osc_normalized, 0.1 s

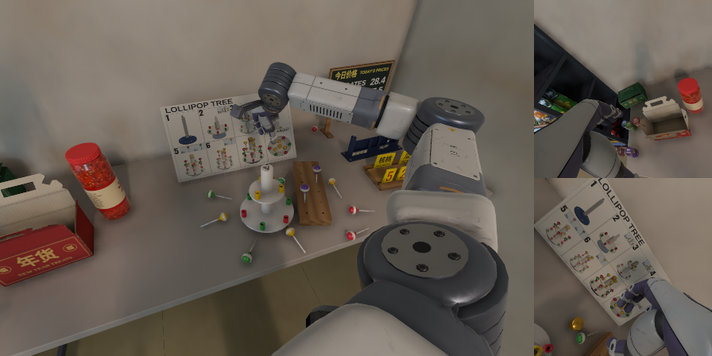R 538 -553 227, -7 -23 -97, 93 -36 1, 45, tips 15 17 124, 24 77 125, 6 77 126, -10 40 65, -22 39 60. L 623 80 547, 0 0 -100, -100 0 0, 96, tips 15 12 123, 21 -106 124, 4 -106 125, -13 -107 122, -28 -104 102. Base. Head -48 42. Camera 106 -62 636, 50 -56 -66, -75 -66 0

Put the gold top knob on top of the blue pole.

[0.021, -0.032, -0.140, 0.068, -0.026, -0.034, 0.06, 0.000, 0.000, 0.000, 0.000, 0.000, 0.000, 0.000, 0.000, 0.000, 0.000, 0.000, 0.000, 0.000, 0.000, 0.000, 0.000, 0.000, 0.000, 0.000, 0.000, 0.000, -1.00, 0.000, 0.000, 0.000, 0.000, 0.000, 0.000, 0.000, 0.000, 0.000, 0.000, 0.000, 0.000, 0.000, 0.000, 0.000, 0.000, 0.000, 0.000, 0.000, 0.000]
